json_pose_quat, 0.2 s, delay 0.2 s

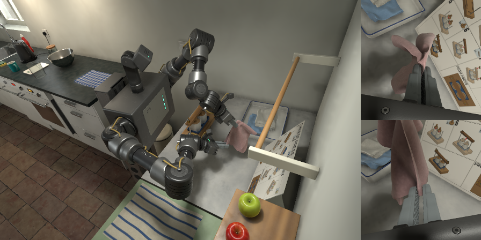R 495 16 152, 70 55 -45, 66 -73 15, 8. L 528 67 262, 49 28 -83, 66 -74 14, 3. Base. Camera 710 -715 1026, -40 64 -66, 90 41 -14
{"right": {"position": [0.495, 0.016, 0.152], "rotation": [0.130, -0.779, -0.342, -0.510], "gripper": 0.008}, "left": {"position": [0.528, 0.067, 0.262], "rotation": [0.037, -0.885, -0.362, -0.290], "gripper": 0.003}, "base": [0.000, 0.000, 0.000]}

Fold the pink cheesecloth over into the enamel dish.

{"right": {"gripper": 0.023}}
